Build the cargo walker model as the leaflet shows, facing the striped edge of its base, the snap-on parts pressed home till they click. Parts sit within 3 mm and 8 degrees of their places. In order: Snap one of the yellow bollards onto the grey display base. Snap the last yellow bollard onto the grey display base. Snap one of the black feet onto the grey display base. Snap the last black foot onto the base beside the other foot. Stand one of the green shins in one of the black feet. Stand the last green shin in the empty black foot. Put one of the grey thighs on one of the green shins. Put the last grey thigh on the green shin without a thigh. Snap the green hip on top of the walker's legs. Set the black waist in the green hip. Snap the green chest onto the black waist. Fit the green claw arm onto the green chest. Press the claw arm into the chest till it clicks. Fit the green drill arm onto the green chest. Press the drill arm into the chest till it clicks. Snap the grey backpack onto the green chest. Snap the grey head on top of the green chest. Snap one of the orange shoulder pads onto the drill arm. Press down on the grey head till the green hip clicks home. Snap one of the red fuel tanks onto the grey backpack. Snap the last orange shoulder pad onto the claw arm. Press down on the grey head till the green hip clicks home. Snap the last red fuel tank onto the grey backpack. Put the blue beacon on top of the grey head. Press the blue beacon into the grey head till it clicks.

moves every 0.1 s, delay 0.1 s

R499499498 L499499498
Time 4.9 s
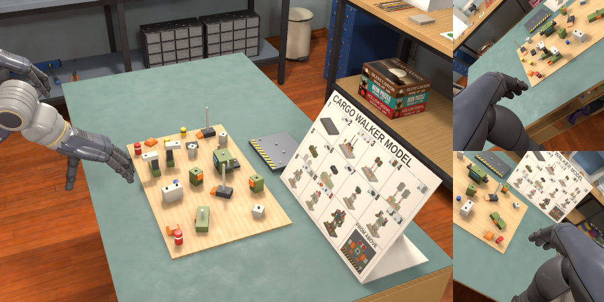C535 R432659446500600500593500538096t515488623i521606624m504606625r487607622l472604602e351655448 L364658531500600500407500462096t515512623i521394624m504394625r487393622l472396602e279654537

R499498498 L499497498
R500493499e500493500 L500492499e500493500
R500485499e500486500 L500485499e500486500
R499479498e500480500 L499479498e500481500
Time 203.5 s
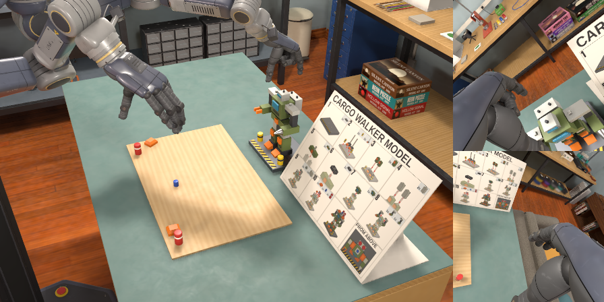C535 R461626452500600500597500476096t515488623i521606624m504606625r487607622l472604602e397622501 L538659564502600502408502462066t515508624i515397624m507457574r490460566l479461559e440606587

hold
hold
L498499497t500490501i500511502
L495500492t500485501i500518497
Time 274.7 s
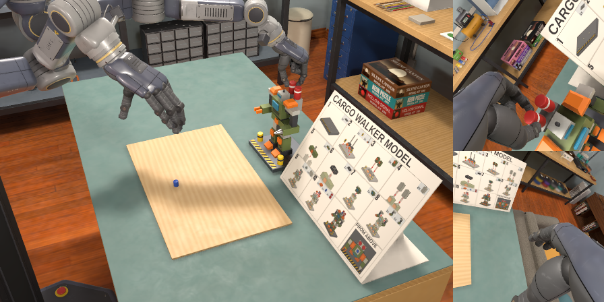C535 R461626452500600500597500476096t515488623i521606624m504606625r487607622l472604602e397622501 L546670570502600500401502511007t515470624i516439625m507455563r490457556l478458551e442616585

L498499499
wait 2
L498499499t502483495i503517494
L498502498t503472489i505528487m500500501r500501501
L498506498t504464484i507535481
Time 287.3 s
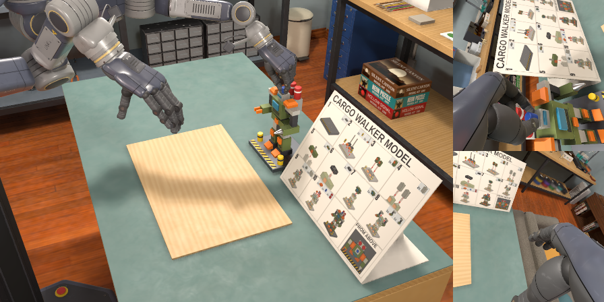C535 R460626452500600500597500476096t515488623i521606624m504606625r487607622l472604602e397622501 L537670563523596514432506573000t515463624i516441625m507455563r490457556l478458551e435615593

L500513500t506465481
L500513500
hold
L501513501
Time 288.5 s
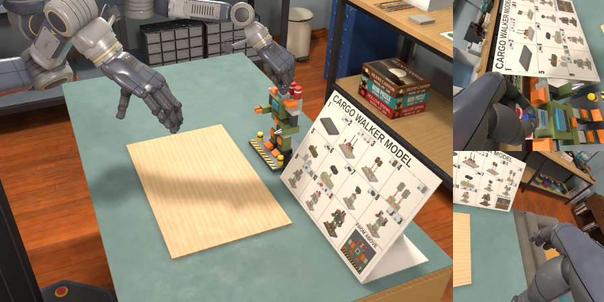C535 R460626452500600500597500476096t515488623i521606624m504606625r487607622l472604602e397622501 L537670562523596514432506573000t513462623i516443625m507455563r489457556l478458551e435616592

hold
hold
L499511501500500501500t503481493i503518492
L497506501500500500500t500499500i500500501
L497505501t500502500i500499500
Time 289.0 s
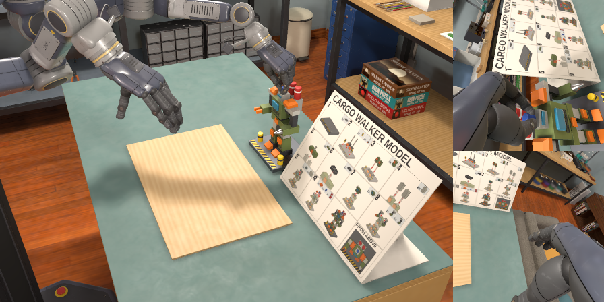C535 R460626452500600500597500476096t515488623i521606624m504606625r487607622l472604602e397622501 L537670562524596514431506573000t512462623i516443625m507455563r489457556l478458551e434615594

Lt501503500i500498500
L497501501t501504500i500497499
L498496501t502510501i499493500m500500502r500501502l500501501
L499489501499498502500t503511501i499491500m500503504r501503503l500501504
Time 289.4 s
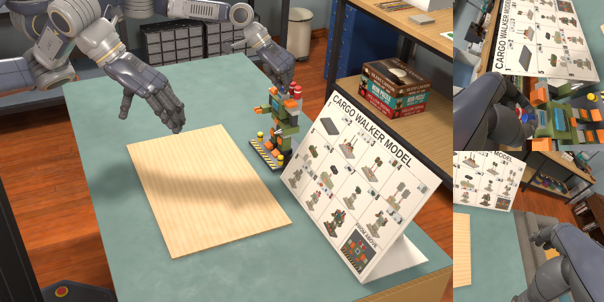C535 R461626452500600500597500476096t515488623i521606624m504606625r487607622l472604602e397622501 L537671563523596514432506573003t511465623i516439625m507455563r489457556l478458551e434615594

L499484501498495504500t503507501i500494500m500501505r500502506l500501503
L499487501495489507500t502502501i500499500m500501508r500501504l501501505
L499493503492484510500
Re501500499 L499496504491483510500m500500505r500500502l500500503e508492491
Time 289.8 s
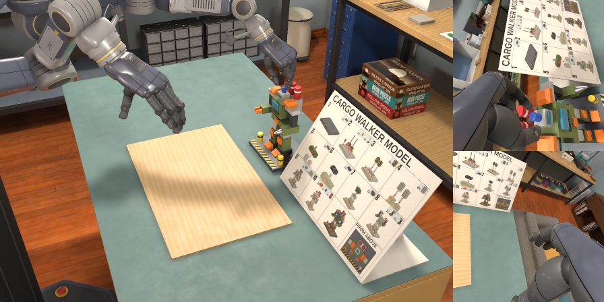C535 R461626452500600500597500476096t515488623i521606624m504606625r487607622l472604602e397622501 L537666564513599510423504563014t515474624i515432625m507457570r490460561l478460556e436611592

L500497504491485509500r500500502l500500502
L500497503494490506500m499500502r500500502
L498498500497495503500r500500502
Lr500500502l501500501
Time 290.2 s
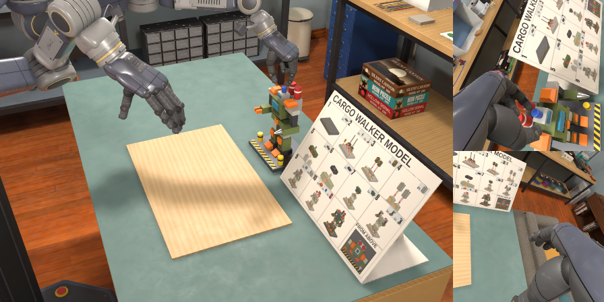C535 R461626452500600500597500476096t515488623i521606624m504606625r487607622l472604602e397622501 L537665565500600500412500547014t515474625i515433625m506457573r490460564l478460558e437609590

L498499500500499500500r500500502
Ll501501501
hold
hold
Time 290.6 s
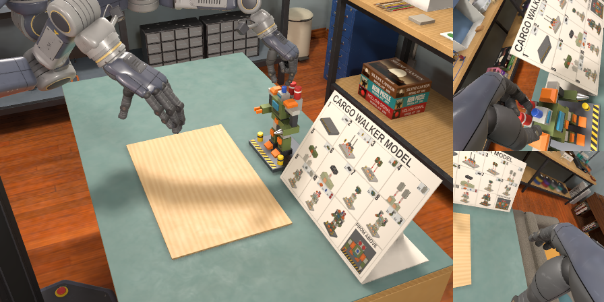C535 R461626452500600500597500476096t515488623i521606624m504606625r487607622l472604602e397622501 L536665565500600500411500546014t515474625i515433625m506457574r490460566l479461560e437609590

hold
Lt500494500i500504500
L499499498
Lt500494500i500504500
L499500497t500495500i500504500
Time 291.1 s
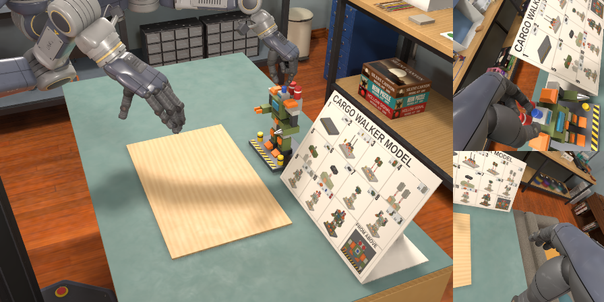C535 R461626452500600500597500476096t515488623i521606624m504606625r487607622l472604602e397622501 L537665565500600500411500546006t515468625i516437625m506457574r490460566l479461560e438609590

Lt500495500i500504500
Lt500495500i500505500
Li500505500
Lt500495499i500504499
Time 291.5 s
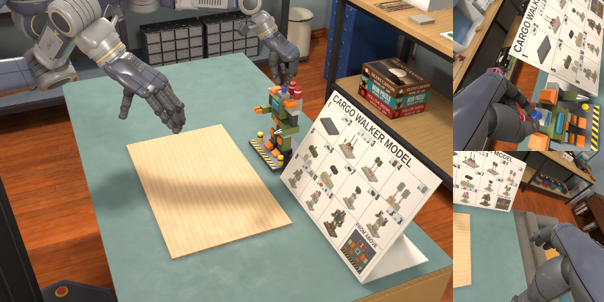C535 R461626452500600500597500476096t515488623i521606624m504606625r487607622l472604602e397622501 L537665565500600500411500546000t515463625i516442626m506457574r490460566l479461560e438609590

Lt501486495i502513495m500500498r500500498l500500498
Lt500501500i500501500m501500500r500500501l500499500
Lt500504501m500500501r500500501
L499502499r500500501l500500501
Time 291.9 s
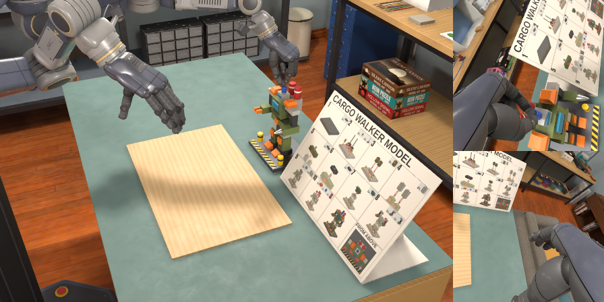C535 R461626452500600500597500476096t515488623i521606624m504606625r487607622l472604602e397622501 L537665565500600500411500546000t515460624i516445625m506457574r490460566l479461559e438609590

L499505499
L498507499
L498509500
L498511501i500498501
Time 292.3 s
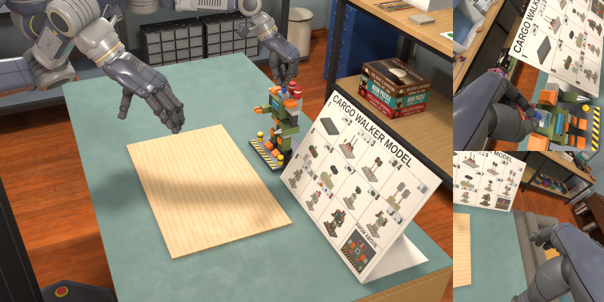C535 R461626452500600500597500476096t515488623i521606624m504606625r487607622l472604602e397622501 L537666564501600499411501546000t515462624i516447625m506457575r490460566l479461560e438610590

L498512501i499496501
L497513501501500501500i499495502
L497515501i499494502
Li499493503
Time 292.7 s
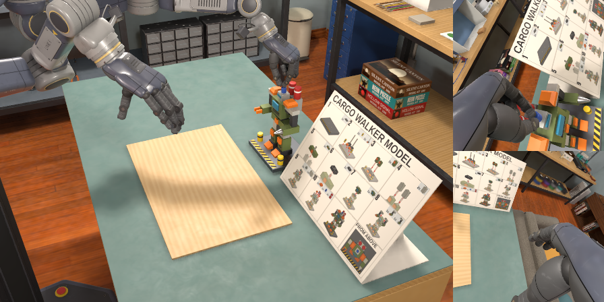C535 R461626452500600500597500476096t515488623i521606624m504606625r487607622l472604602e397622501 L537666564502600499411502546000t515462625i517448624m506457575r490460566l479461560e438611590

L496516502i499492503
Li498491503
Li498490503
Li498490502
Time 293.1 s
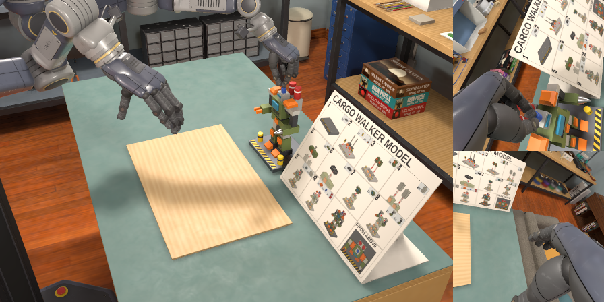C535 R460626452500600500597500476096t515488623i521606624m504606625r487607622l472604602e397622501 L537666564503600499411503546000t515462625i517448625m506457575r490460566l479461560e438611590

Li498489502
Lt500499500
L497510501501500502500t500508500i497481501
L497499501501500500500t500511500i497476501
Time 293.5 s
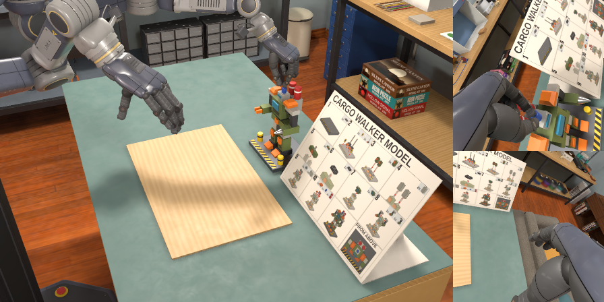C535 R461626452500600500597500476096t515488623i521606624m504606625r487607622l472604602e397622501 L537666564502600499411503546000t515463625i516444625m506457575r490460566l479461560e438611590

L498493500502502499500i497475500
L499491499504506498500i499487500
L498493496507511496500i501505500
L497497495510515494500i501511500
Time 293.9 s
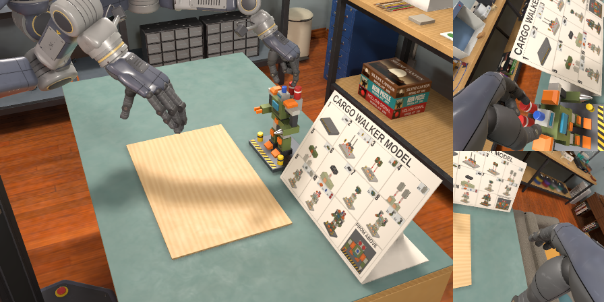C535 R462626452500600500597500476096t515488623i521606624m504606625r487607622l472604602e397622501 L538664564506600505416503554018t515473625i514422626m506457575r490460566l479461560e437610591

L497500496511517494500i501510500
L499502498510516494500e501500498
L500503498507512495500i500503500
L499501499504507497500
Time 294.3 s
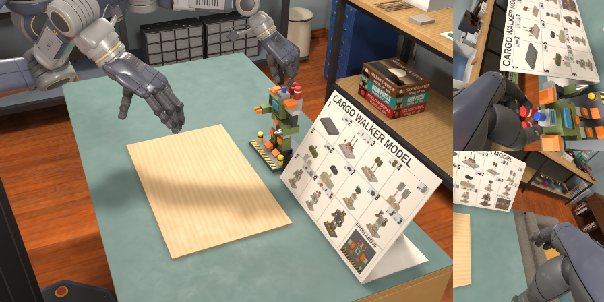C535 R461626452500600500597500476096t515488623i521606624m504606625r487607622l472604602e397622501 L538665564517597517431500572014t515473625i515432626m506457574r490460566l479461560e437610591

hold
hold
L498499498500500499500
L499500498
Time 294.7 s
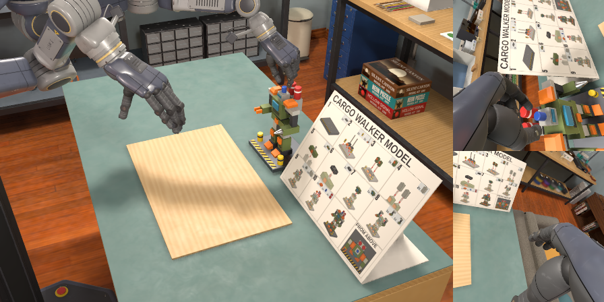C535 R461626452500600500597500476096t515488623i521606624m504606625r487607622l472604602e397622501 L538665564519597517432500574013t515473625i515433626m506457574r490460566l479461560e437611591

L499503498
L500506498
L500508497
L499507498
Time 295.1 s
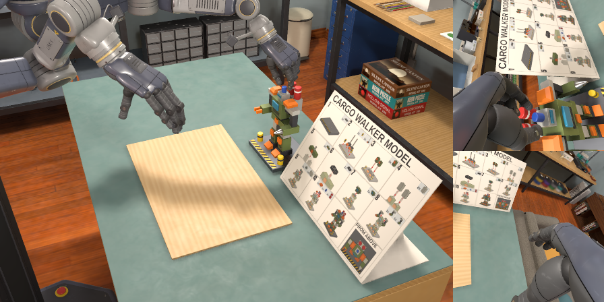C535 R461626452500600500597500476096t515488623i521606624m504606625r487607622l472604602e397622501 L539668563519597517432500574013t515473625i515433626m506457574r490460566l479461560e437612591

L498504499
hold
hold
hold
hold
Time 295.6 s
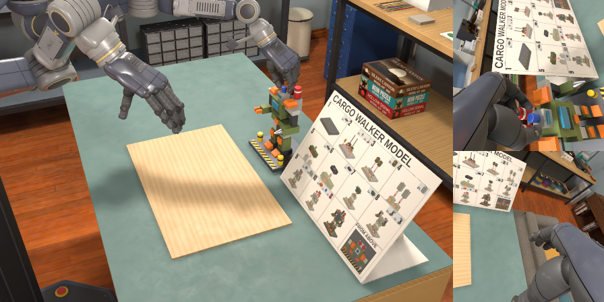C535 R461626452500600500597500476096t515488623i521606624m504606625r487607622l472604602e397622501 L538669563519597517432500574013t515473625i515433626m506457574r490460566l479461560e437613591

L499499499t500495500i500506500
hold
Lt500495500i501507500
Lt500495500i501507500
Lt500495500i501507500
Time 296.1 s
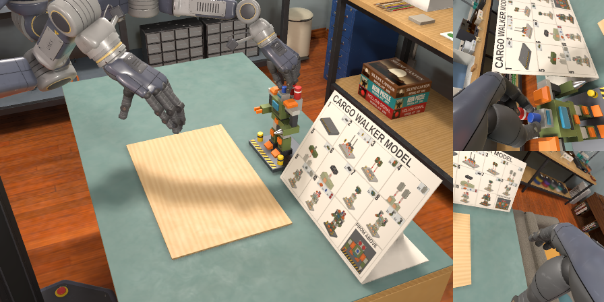C535 R461626452500600500597500476096t515488623i521606624m504606625r487607622l472604602e397622501 L539669563519597517432500574005t515468625i516440626m506457575r490460566l479461560e437613590

Lt500499499i500504499
Lt501485495i502516494m500500498r500500499l500500499
Lt503471487i505528485m500500497r500500497l501500497
Lt505461480i508536478
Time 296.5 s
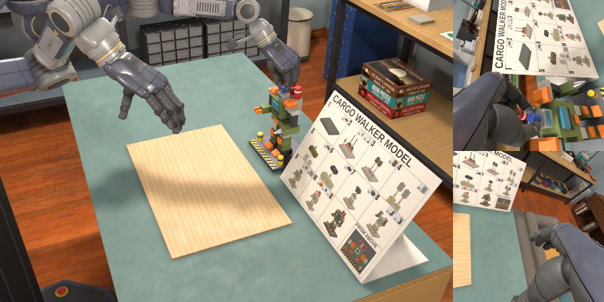C535 R461626452500600500597500476096t515488623i521606624m504606625r487607622l472604602e397622501 L539669563519597517432500574002t514467624i516443626m506457573r490460565l479461559e437613590

L498499500m500500497r500500497l501499497
Lt507462481i507535479m500500497r500500497l501500497
Lm500500497
Lt509463481m500500497r500500497l500500498
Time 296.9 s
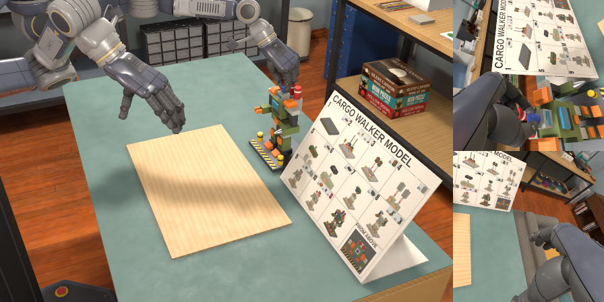C535 R461626452500600500597500476096t515488623i521606624m504606625r487607622l472604602e397622501 L539669563519597517432500574001t512466624i516444625m506456569r490460561l479461555e437613590

hold
Lm500500497r500499497l500500498
hold
Lt509463480m500500497r500499498l500499498
hold
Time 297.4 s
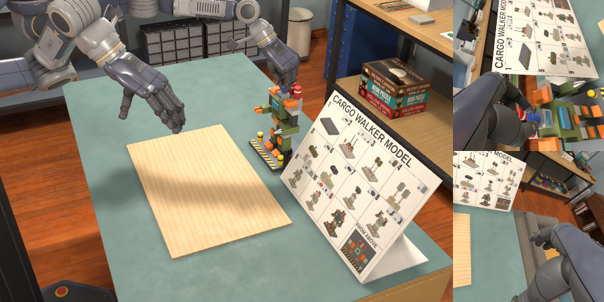C535 R461626452500600500597500476096t515488623i521606624m504606625r487607622l472604602e397622501 L539669563519597517432500574001t512466624i516444625m506456566r490459558l479461553e437613591

Lt510463481m500499497r500499499
L498500500
L498503500r500499499l500499499
L498506499
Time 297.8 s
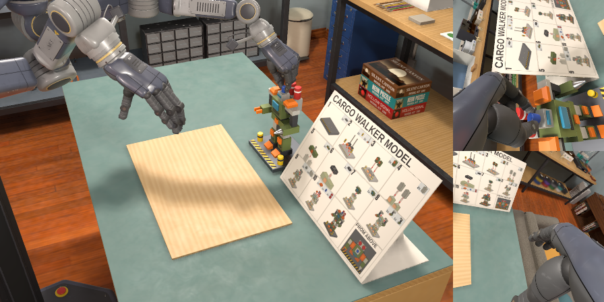C535 R461626452500600500597500476096t515488623i521606624m504606625r487607622l472604602e397622501 L539669563520597517432501574001t514466624i517444625m506455563r490459557l478459552e437614591

L498508499
L498511500r499499499
L498513500
L499513500
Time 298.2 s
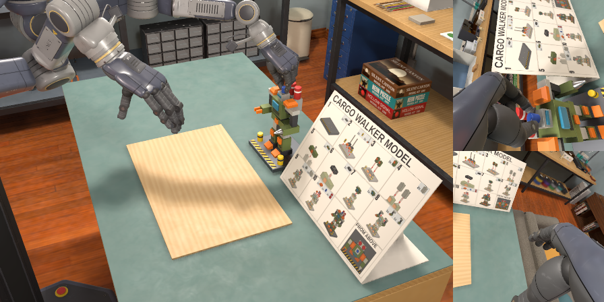C535 R461626452500600500597500476096t515488623i521606624m504606625r487607622l472604602e397622501 L539670563521596517432501573001t513466624i516444625m506455563r490458556l478458551e437615590

L498515500t507463482r500499500
L498515500
hold
hold
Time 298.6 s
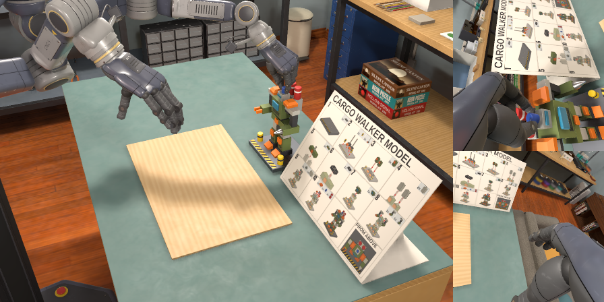C535 R460626452500600500597500476096t515488623i521606624m504606625r487607622l472604602e397622501 L539670563521596517432502573001t511466623i516444625m506455563r490457556l478458551e438615590

hold
L498509501501500501500t507471488i505527486
L497505501500500500500t503490497i502510496
L497504501t501501500i500499500
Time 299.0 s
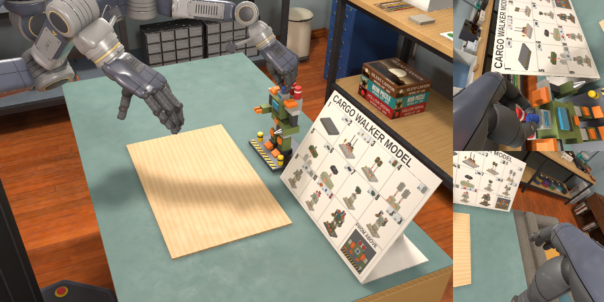C535 R461626452500600500597500476096t515488623i521606624m504606625r487607622l472604602e397622501 L539670563521596518432502573001t510466624i517444625m506455563r490457556l478458551e437615591

L497503501t501502500i499498500
L497498500t501503500i499496500
L497492500t500503500i499496500
L493484498t503510500i499487500m500501505r500502503l500501504
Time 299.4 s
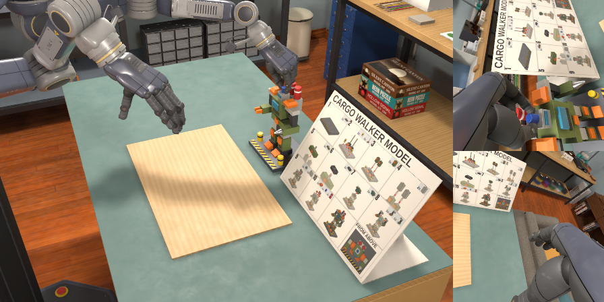C535 R461626452500600500597500476096t515488623i521606624m504606625r487607622l472604602e397622501 L538670563521596517432502573006t510469624i516440625m506455563r490457556l478458551e436614592

L485477497t503514500i499479499m500501504r500501503l500501503e490483511
L472473495t504512501i500483500m500501508r500502506l501502506
L460471493i500493500m500500506r500501504l501501503
L454469493m500500506l500500503
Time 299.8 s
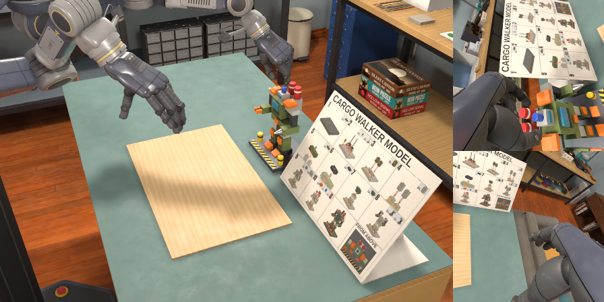C535 R461626452500600500597500476096t515488623i521606624m504606625r487607622l472604602e397622501 L530660562521596517432502573029t514483624i515421625m506457569r490459561l478460556e427605600

L453468493t501500500r500500502l500500502e468474520
L457471493i500501500m500500502r500500502e470474515
L464476494r500500502e476481510
L477484495r500500502l501500501
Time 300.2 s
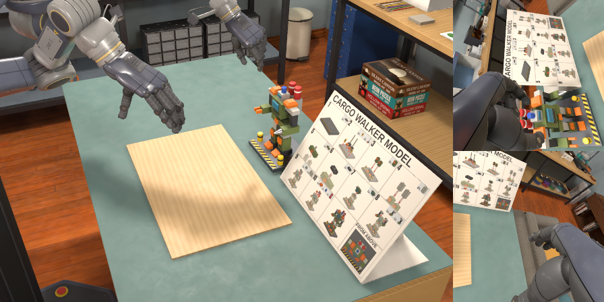C535 R461626452500600500597500476096t515488623i521606624m504606625r487607622l472604602e397622501 L510647560522596518432502573029t515484625i515422625m506457574r490459564l478461558e413594608

L488492497
hold
Lr500501501l500500501
hold
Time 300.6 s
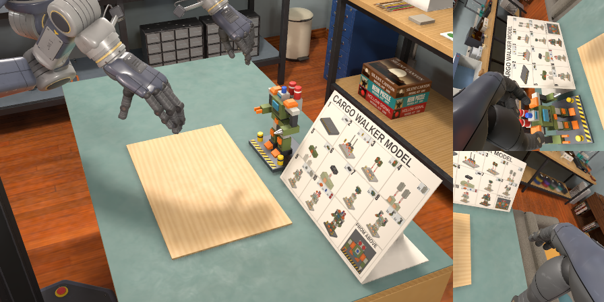C535 R461626452500600500597500476096t515488623i521606624m504606625r487607622l472604602e397622501 L506644559521596517432502573029t515483625i515423625m506457574r490459565l479461559e411593608

hold
hold
hold
hold
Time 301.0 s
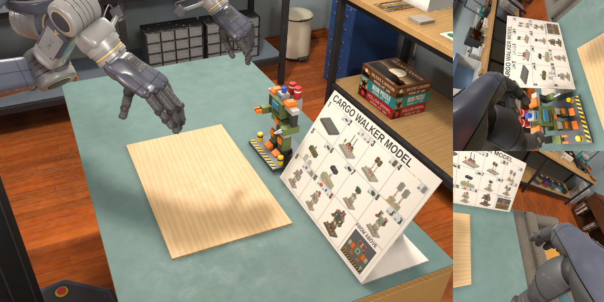C535 R461626452500600500597500476096t515488623i521606624m504606625r487607622l472604602e397622501 L506644559521596517432502573029t515483625i515423625m506457574r490460566l479461560e411593608

hold
hold
hold
hold
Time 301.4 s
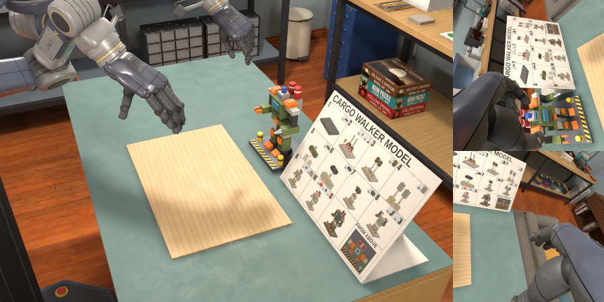C535 R461626452500600500597500476096t515488623i521606624m504606625r487607622l472604602e397622501 L506644559521596517432502573029t515483625i515423625m506457574r490460566l479461560e412593608

hold
hold
hold
hold
